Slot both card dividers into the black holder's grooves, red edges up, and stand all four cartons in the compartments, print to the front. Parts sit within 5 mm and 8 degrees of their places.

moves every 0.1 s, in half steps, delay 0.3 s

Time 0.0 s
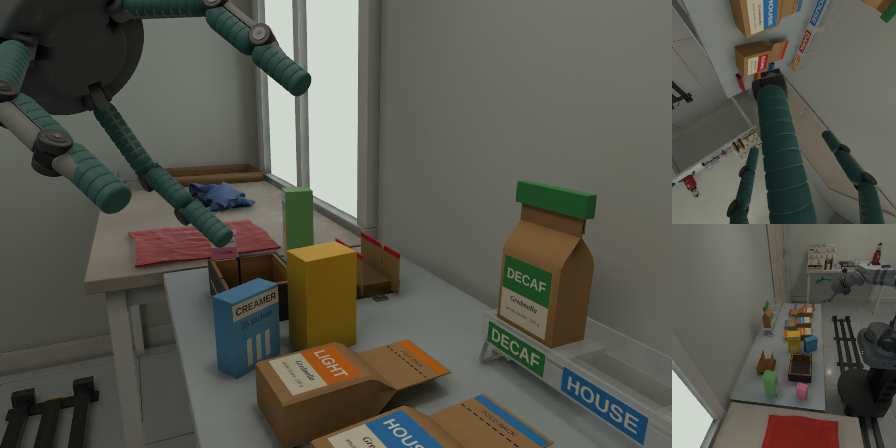C515 R481513316574555461547499588128e368474355

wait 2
R500502500e500494500
Re500486500
Re500478502
Re502474502
R500502502e502470502
Re504464503
R500502502e505460505
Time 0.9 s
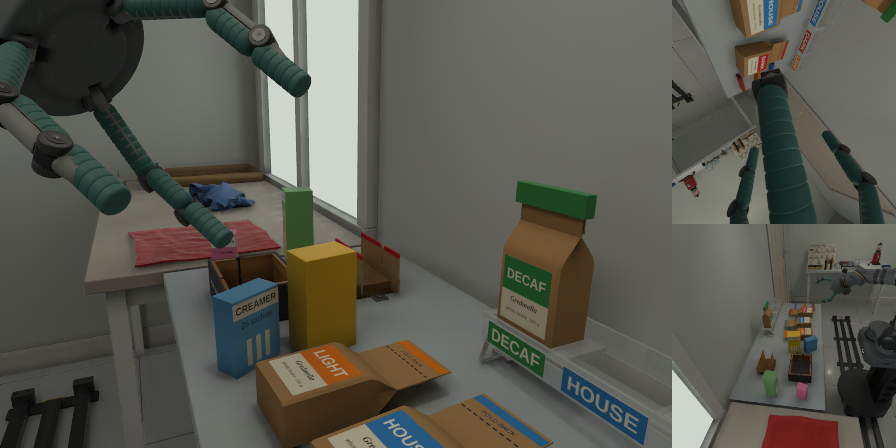C515 R481513316574555461547499588128e368471355

R500502502e509458508
R500502502502498500500e509458508
R500502502e513458508
R498502502e514460511
R499504504e516462513
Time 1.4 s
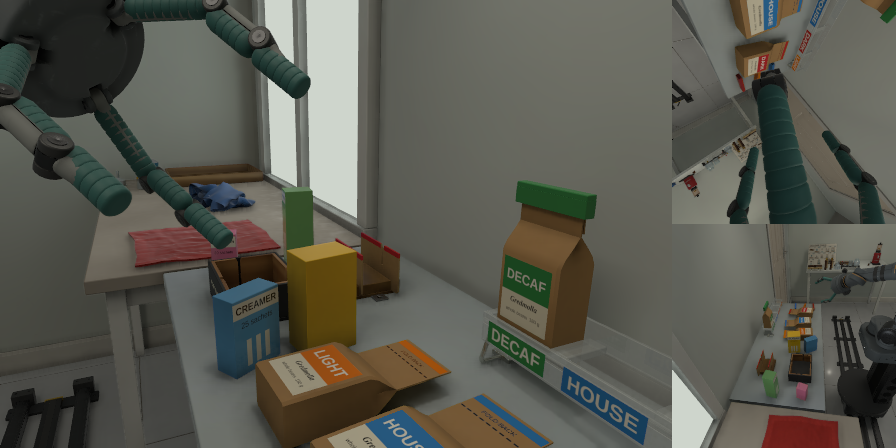C515 R481513316574555460548500588128e369462356

R499504504502500502500e518466513
R499504504e518472513
Re514478513
Re513482508
R500502502
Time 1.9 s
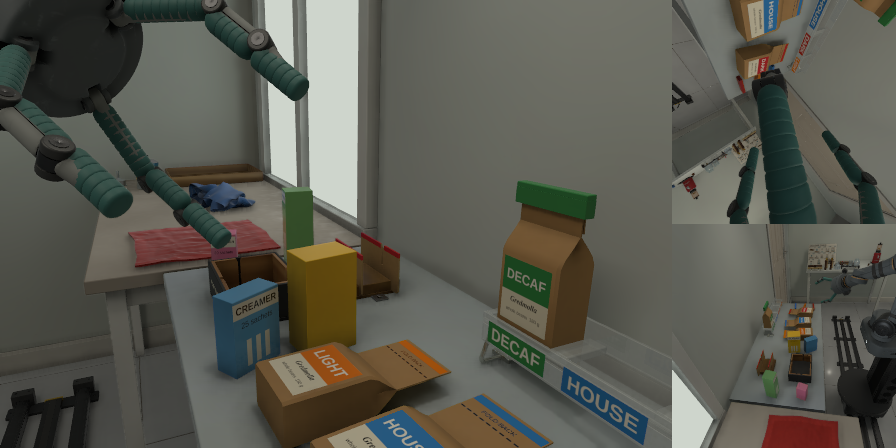C515 R481513316574555461547499588128e373451360

Re506492501
hold
hold
hold
hold
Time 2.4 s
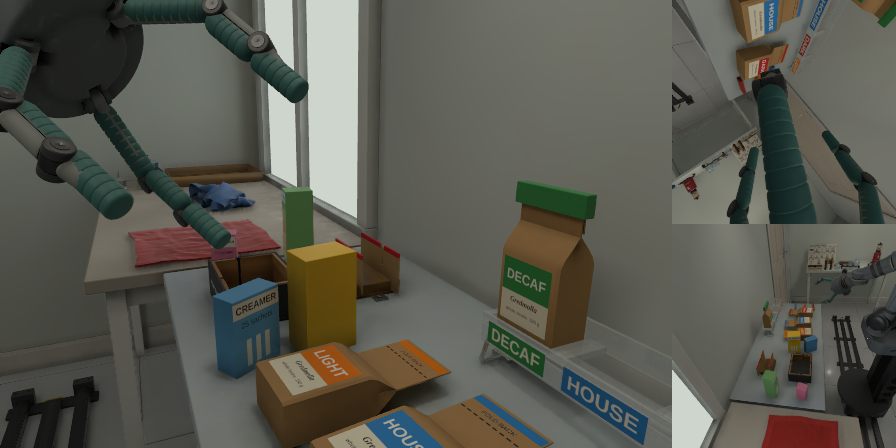C515 R481512316574555461547499588128e375447361

B500502500
B500508500
B500519500
B500531500
B500542500
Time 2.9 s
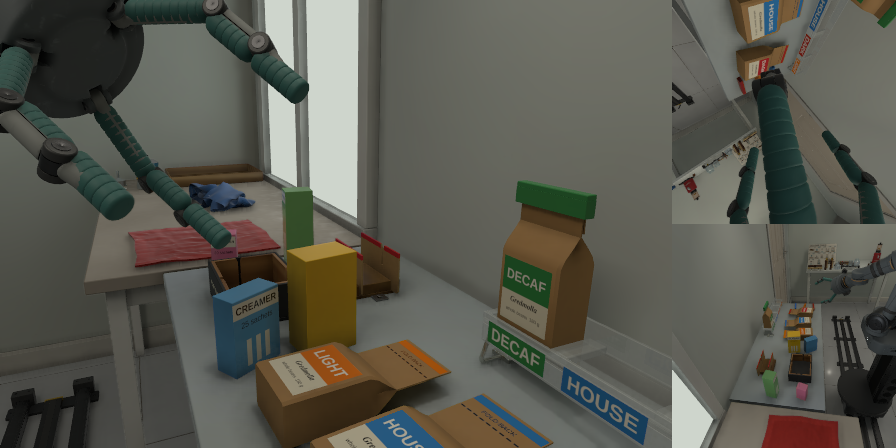C515 R481513316574555461547499588128e376447362

B500551500
B500558500
B500563500
B500566500
B500567500
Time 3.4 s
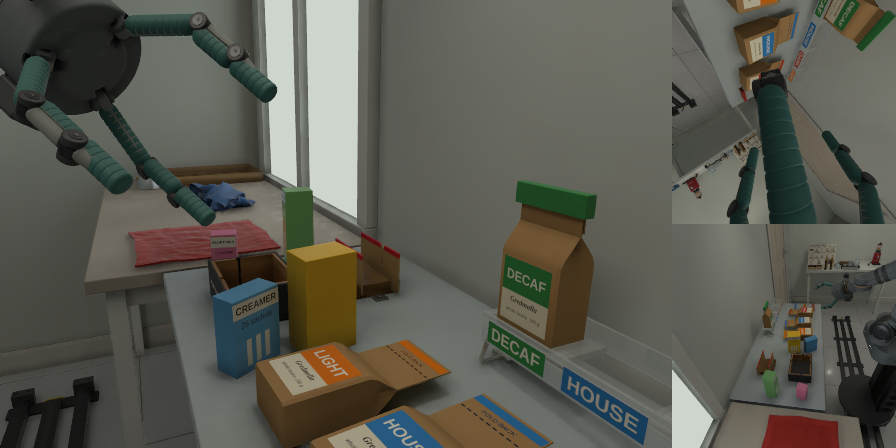C515 R473512335574555461547499588128e369447378

B500566500
B499562500
B499557500
B500550500
B501541500
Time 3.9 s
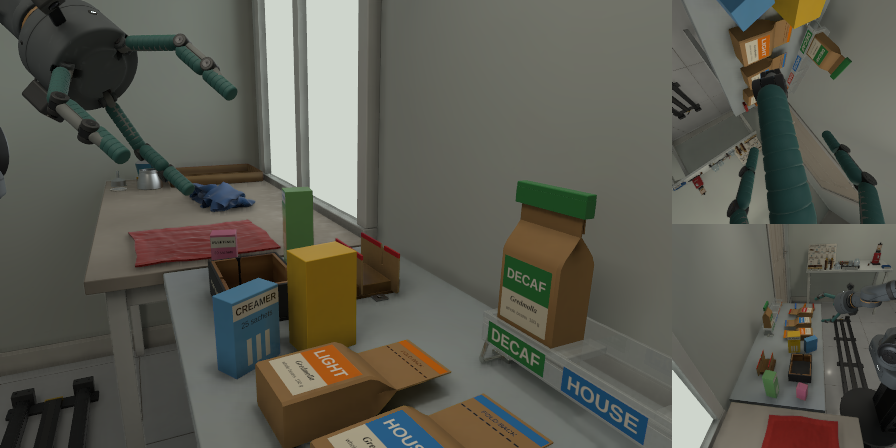C515 R459512368574555461547499588128e355447410

B500531500
B499520500
hold
hold
hold
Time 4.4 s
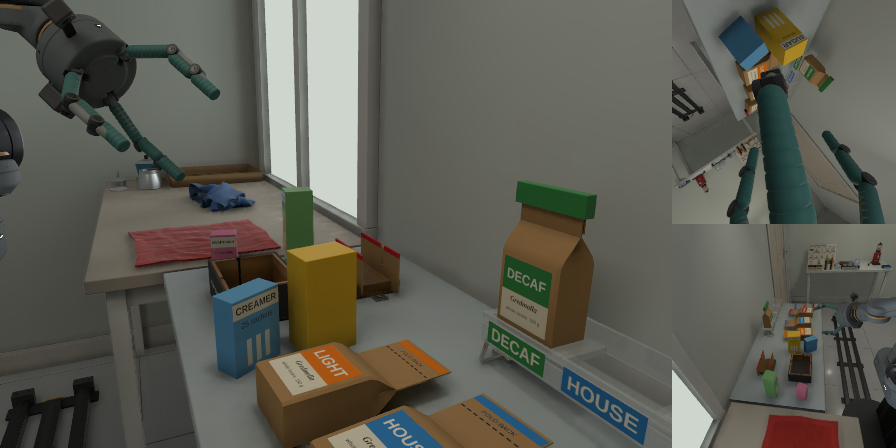C515 R450512389574555460548500588128e345447433

hold
hold
hold
hold
R503496505504504499500
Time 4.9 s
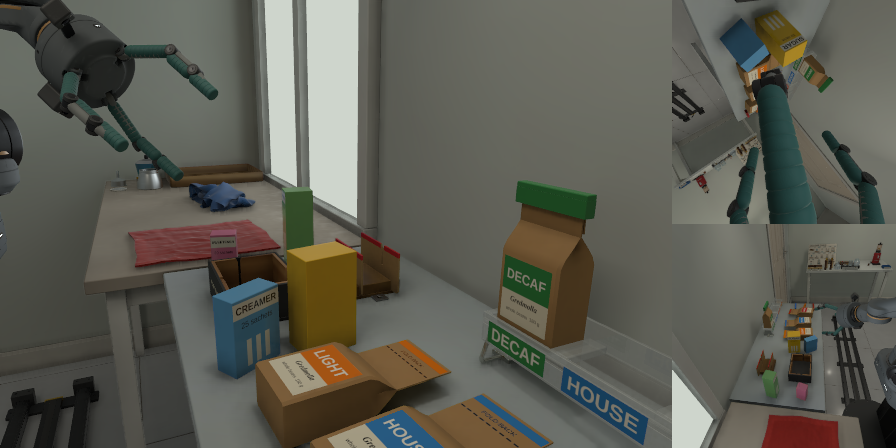C515 R450512390574555461547499588128e344447435

R506492509511508496500
R509488516518514493500
R513488521522518492500
R517490527526522490500e509496481
R519492530526524490492e515496484
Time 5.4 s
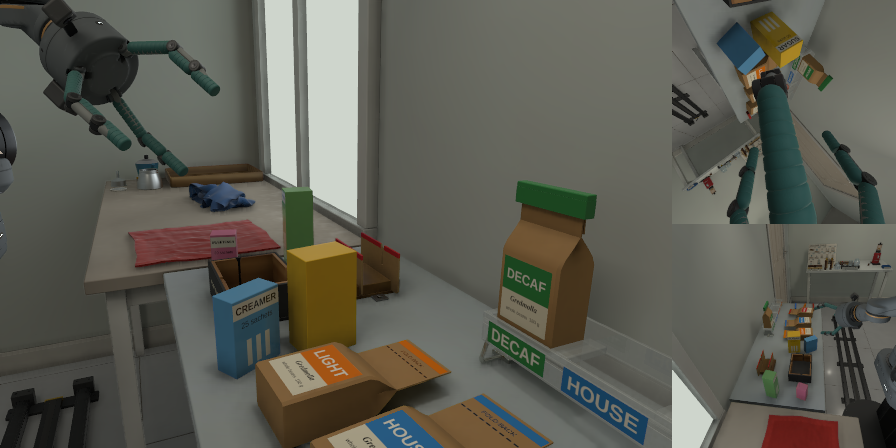C515 R451511391573555461551494586128e344446434

R519494530526524488500
R523496529526522488485
R524500527526522488500
R522500526526524488492
R523502529526524488500
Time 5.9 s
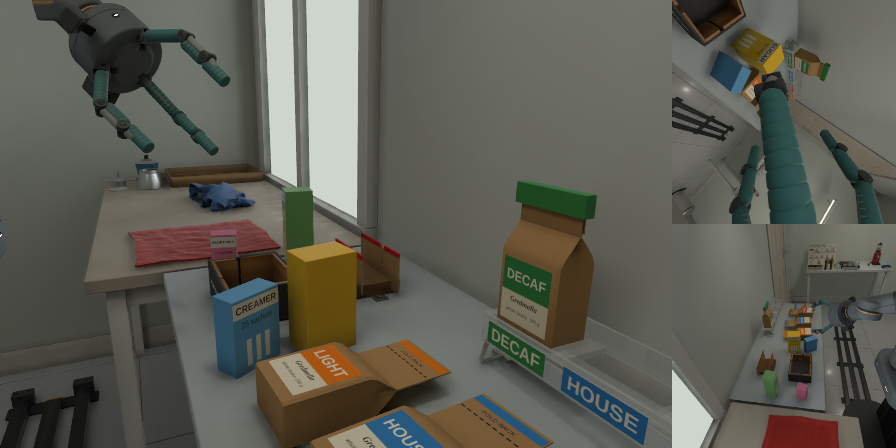C515 R455510399570559460566469569119e347445431

R525504529526524490491
R526506527526524490500
R526506527526524488491
R525506529524524488500
R525508529524524488492
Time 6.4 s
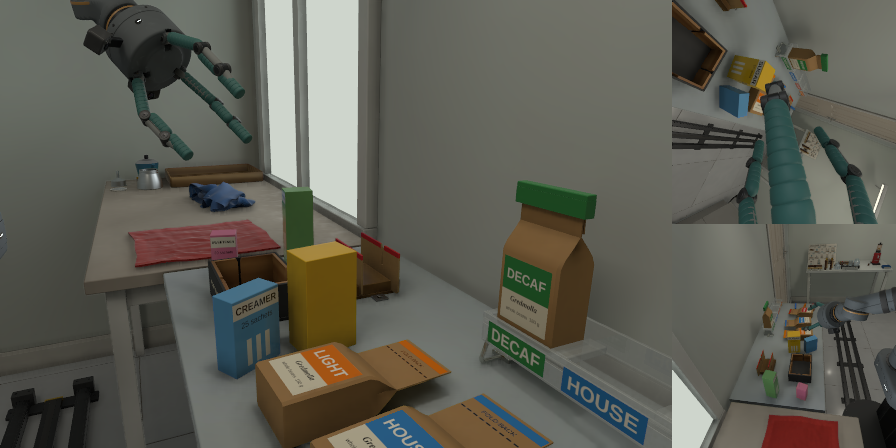C515 R461510406567562459574450545104e355446431

R526510527524526488500
R526510527524526488492
R526510527524524490500
R526510527524524490492
R526510527524526488500
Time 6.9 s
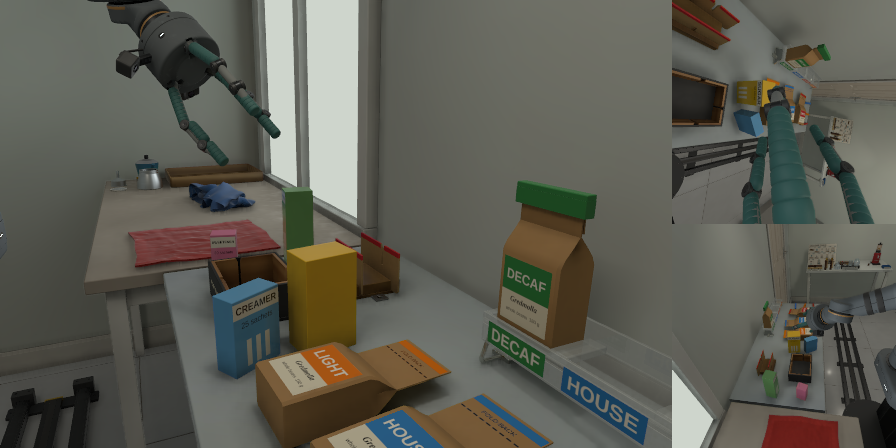C515 R468513415563565458575434509088e365447434

R526512527524526488492
R526514527522526488500
R526514525522528488492
R528514525522528488500
R528514525522526488492
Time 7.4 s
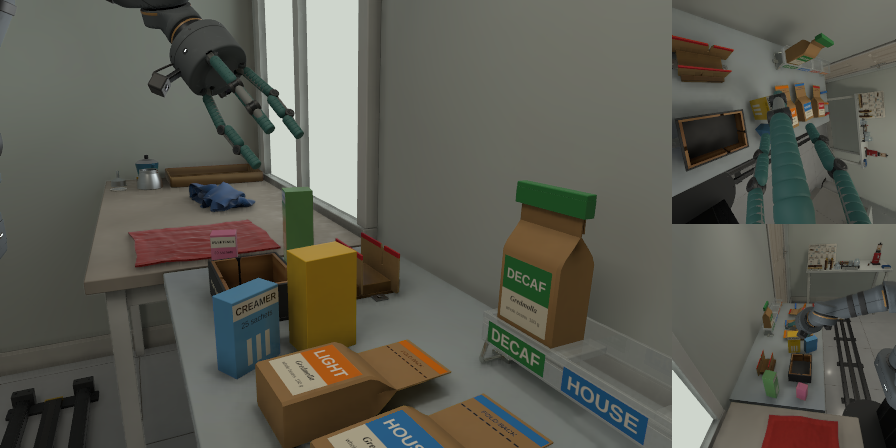C515 R474516421560568458567429479074e375450437

R526514525522526488500
R526514525522528488493
R526516525522528490500
R526516525520528489493
R526516525521528487500
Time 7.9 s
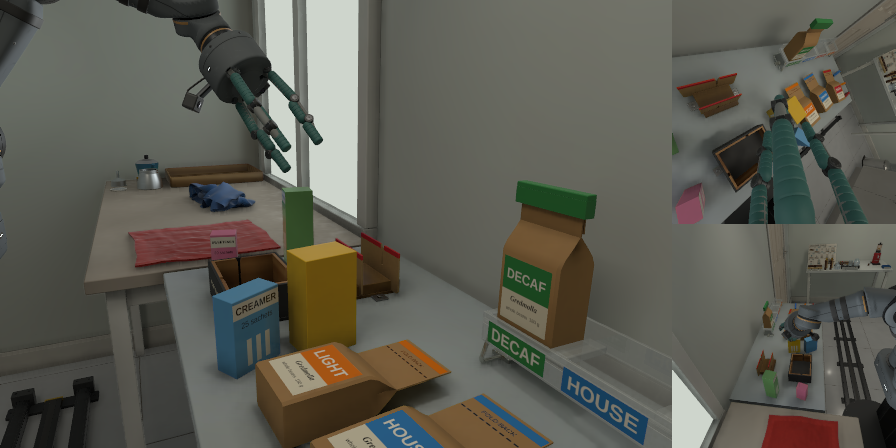C515 R482520429556571457547431446060e385454442

R526518525521528487492
R526518523521528487500
R526518523521528487492
R526518523519528487500e533534518
R526520523519530487493
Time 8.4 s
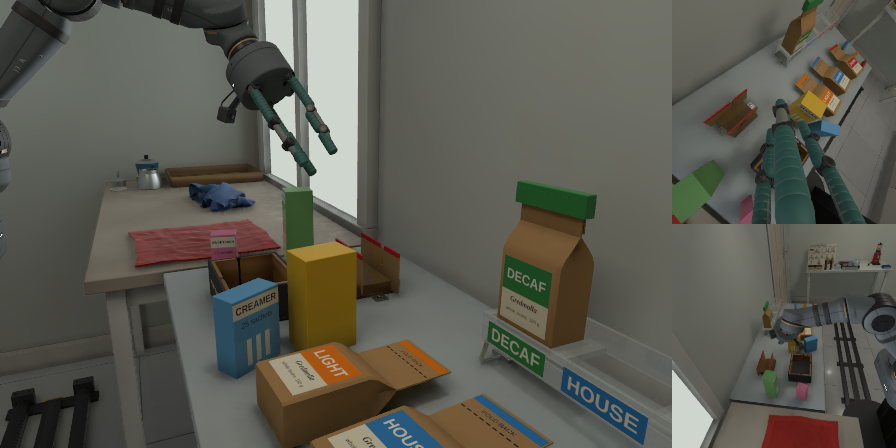C515 R488525436551574457522440423044e395460446

R524520523519530487500
R525520521519530487497
R525520519519530487500
R525520521519528487500
R525520521519530487500
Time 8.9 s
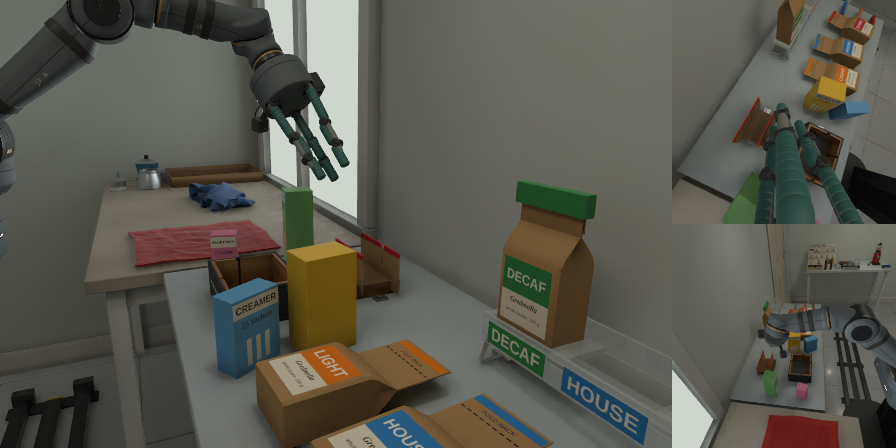C515 R495530442547576456493454412033e405468451

R525522519517530487500
R525524517517530487500
R523524518517530487500
R521522518516532489500
R522524516516532489500
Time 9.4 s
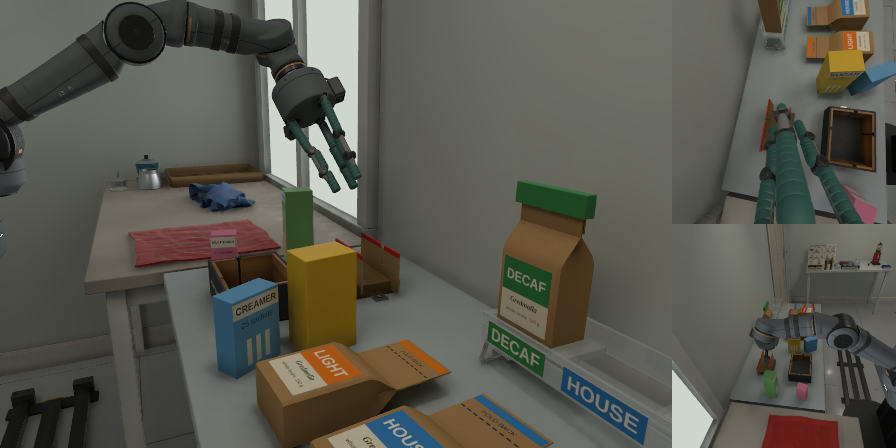C515 R501536448543579456462471412032e415477454

R524526512517530487500
R520526512517530487500
R518526513515532486500
R520528512515532486500
R519530509515532486500
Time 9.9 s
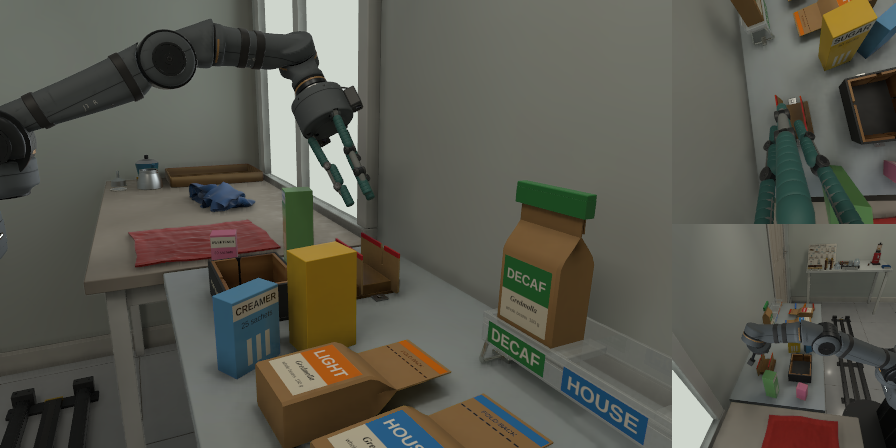C515 R507542452539581455435489424032e426486457

R515528505514532488500
R513530504514530488500
R512532500512528488500
R508528499510522492500
R505520497507516493500
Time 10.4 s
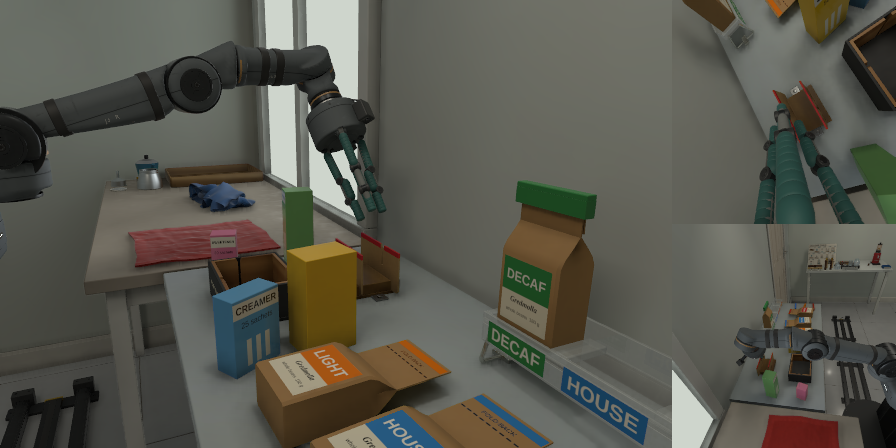C515 R511549454534582455417505445032e435496458

hold
R500504500
R500500502
hold
hold
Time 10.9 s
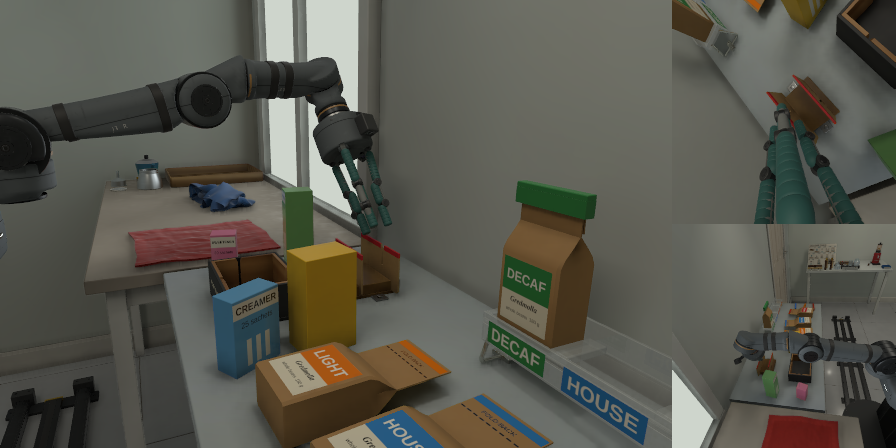C515 R513555454532583455409515462032e439502457

hold
R492490509504500503500
R483482515509500506500
R475476514517498509500
R472474509524496512500
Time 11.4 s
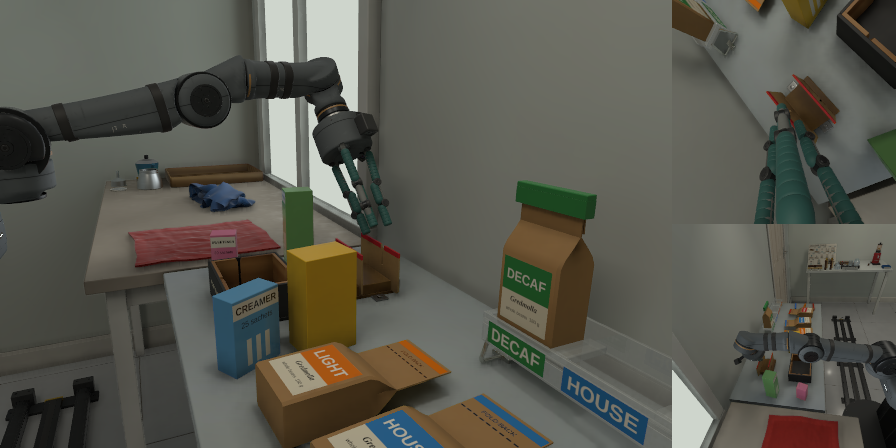C515 R513555454532584456409515462032e439502457

R475478502528496515500
R483488493529496517500e508476457
R492502486531496518500e517486448
R501510484532496516500e522498445
R511522486530496515500e536508444
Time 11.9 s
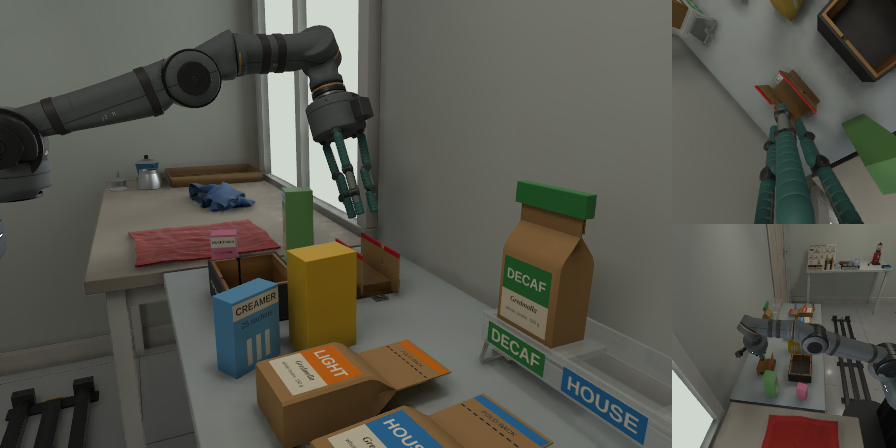C515 R507549457524593474409513462032e437494453

R520534489528498513500
R529542495523498510500
R530542501515498507497
R518542503508498503500
R508544501504500501491
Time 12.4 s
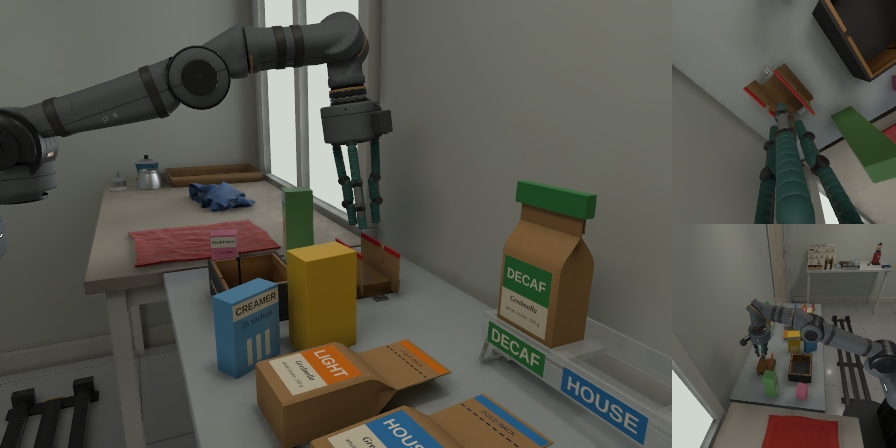C515 R508553454512599498408510461032e445494439

R499540504
R500532502
R502518498
hold
hold
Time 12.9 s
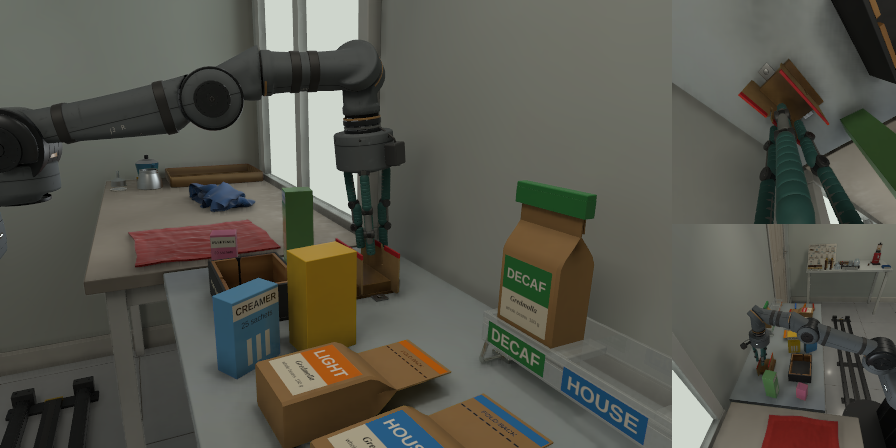C515 R512564454508599506408510461032e450502435

R500498502500500500485
hold
R500502500
hold
R498500498500500500497
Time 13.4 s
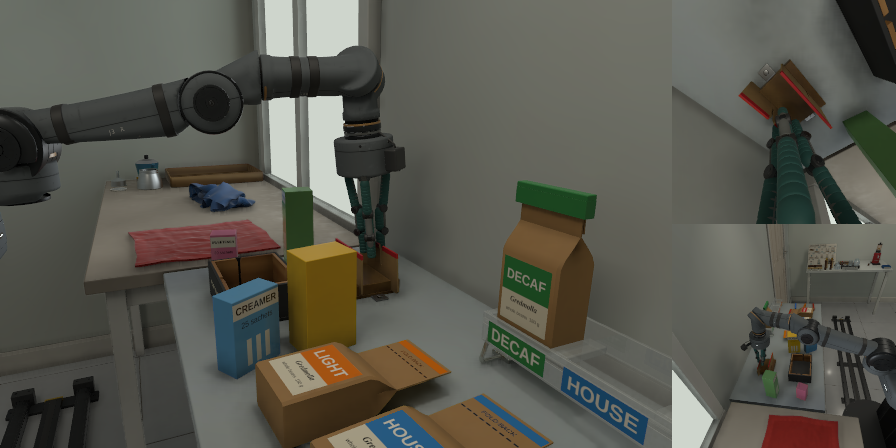C515 R512567454509599506408510461020e450503435

hold
hold
R498484498
R496466497
R489446494
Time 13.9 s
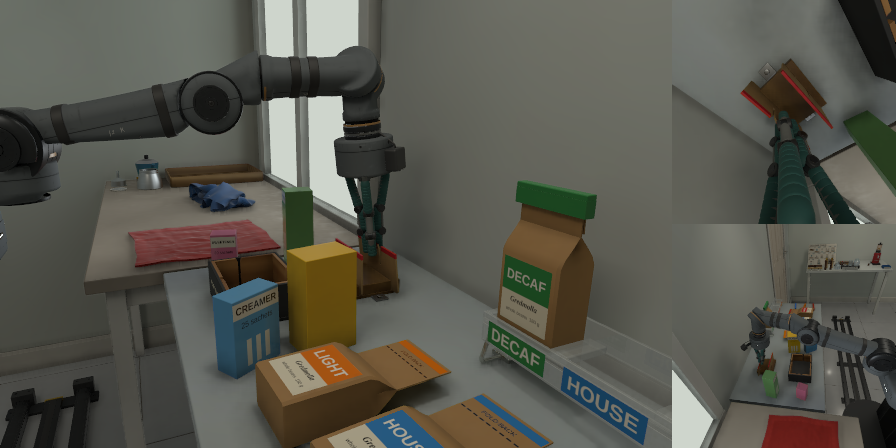C515 R513567454509599506409511461008e450503435

R475438490499500504500
R455430480e468448498
R436428470501500506500
R419430465501500506500
R411438462499500508500
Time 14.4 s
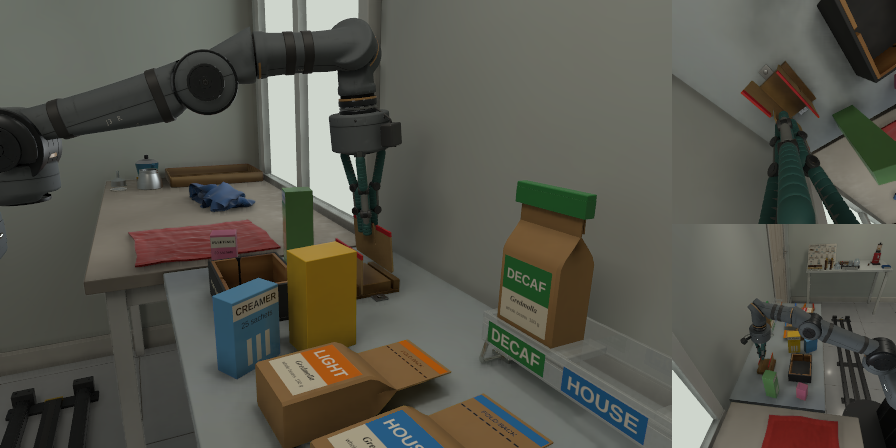C515 R510557453508599506408510461008e448496434

R406448459499500508500
R404456459499500508500
R400466458499500508500e417456489
R400478458498498510500
R406500459500498510500
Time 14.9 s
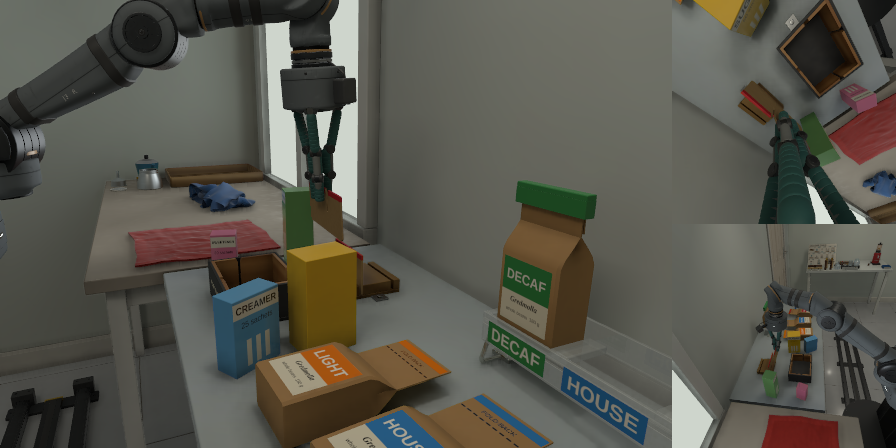C515 R488538443504600507408507461008e430479432

R415520463501500508500
R434544472499500508500
R453560481499500506500
R475564492499500506500
R491552496
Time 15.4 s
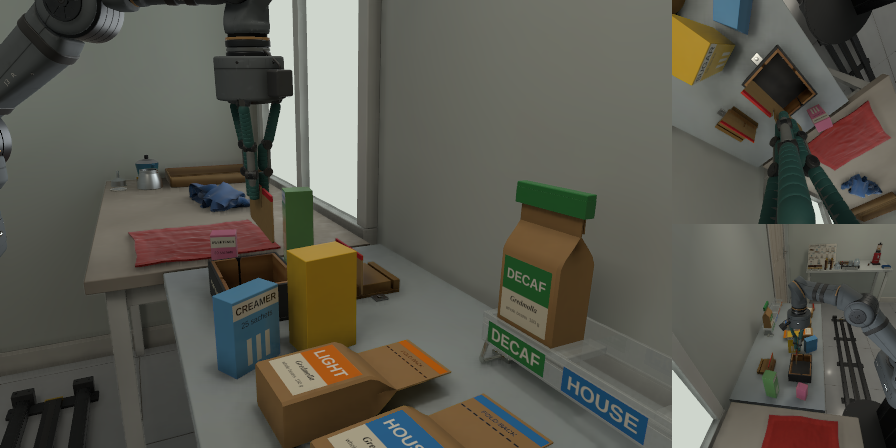C515 R464537432499600508408502461008e408470428

R498530500e500520500
hold
R500500500
hold
hold
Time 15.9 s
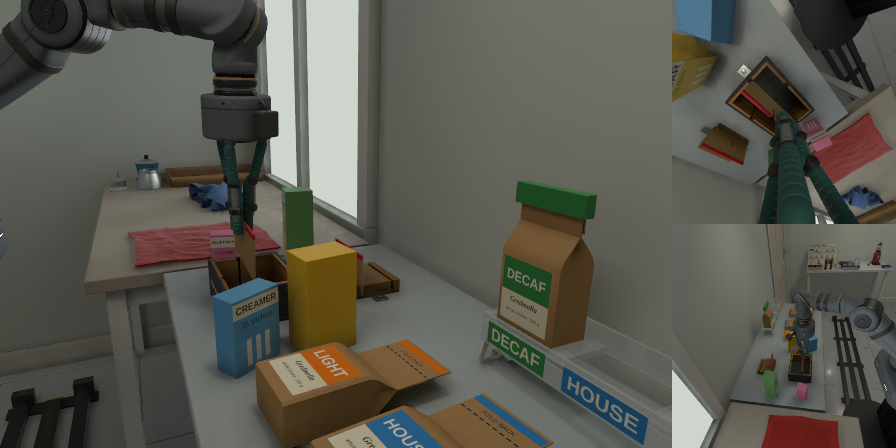C515 R459549430496600508408499461008e403474427

R502506502
R506510503500498498500
R506516503
R502518498
R501518496
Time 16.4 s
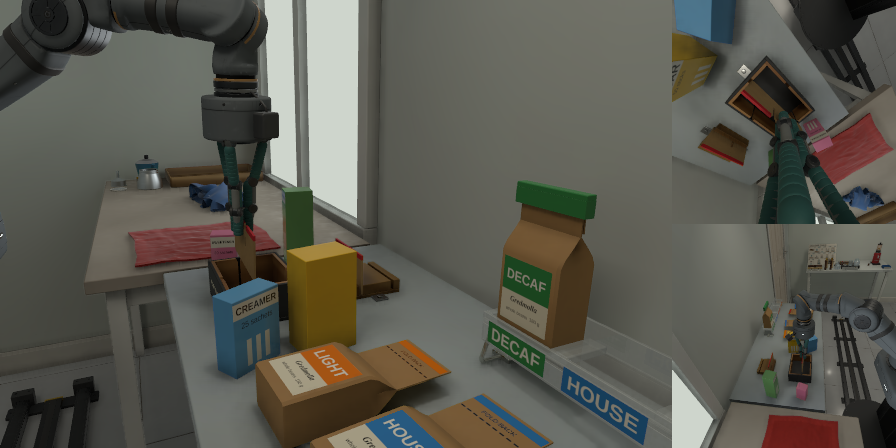C515 R460550431496600507408499461008e403475427

R501516496
R500516498498500498500
R500518502496500497500
R499522504492500497500
R499528506491500496500
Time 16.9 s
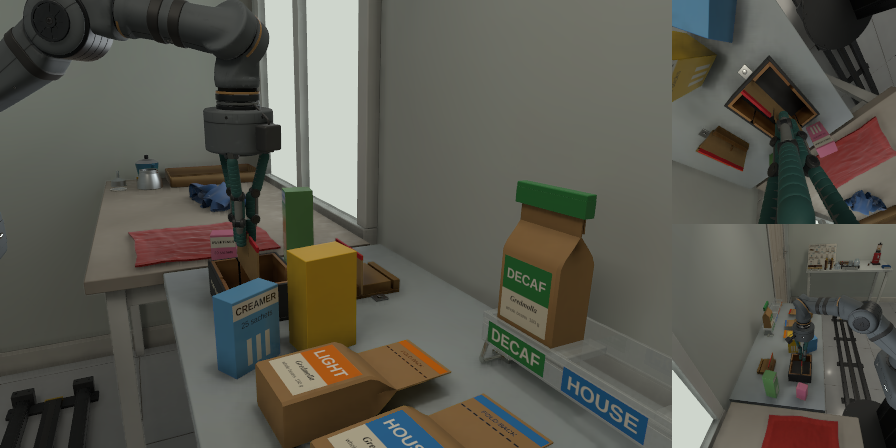C515 R460555430497600507408500460008e404477427

R499536506
R500540502
R500538500
R500530500
hold
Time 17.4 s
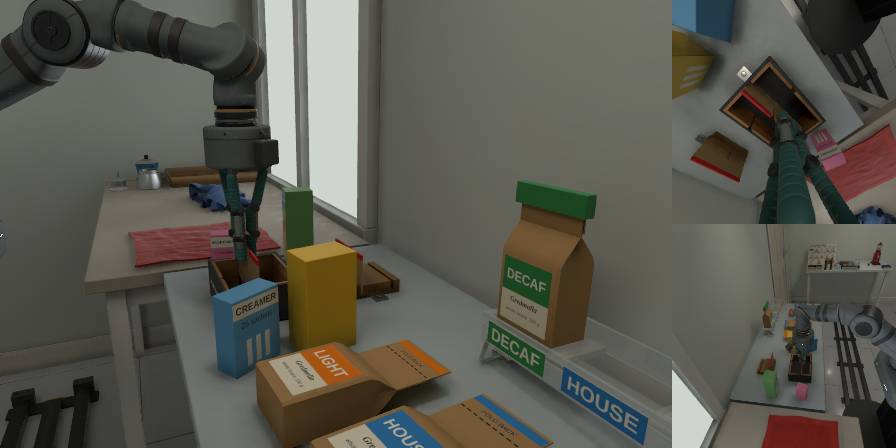C515 R460562431500600502408500460008e402479429

R500504502
R500504500
hold
R500504500500500500511
R500502500
R500498500
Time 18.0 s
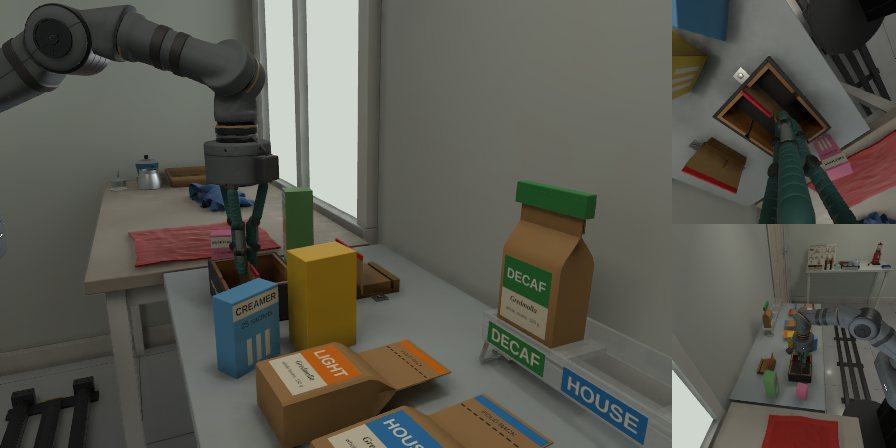C515 R460566431500600502408500460008e402482429

R500480500
R502464500
R508452501496500499500
R520448503491500496505
R544452514487500496500e528502527
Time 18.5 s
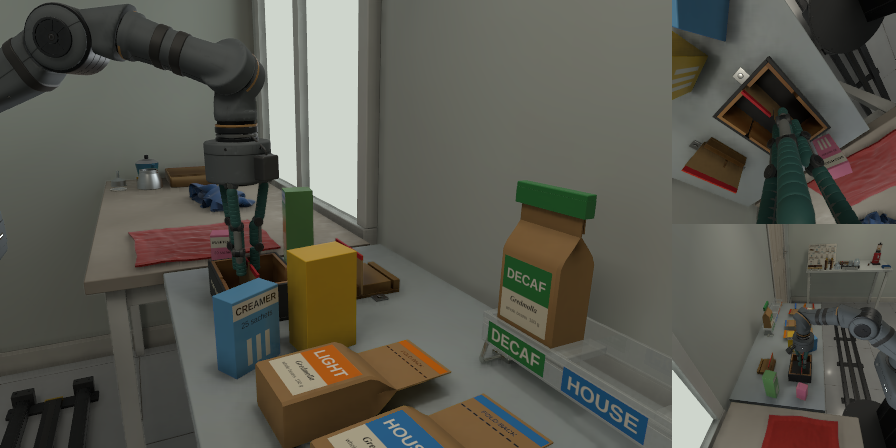C515 R460565431500600502408500460019e402481429

R569458520483500493509
R589472526481500493500
R600486530481500493504
R606494531481500491500
R605502529479500490500
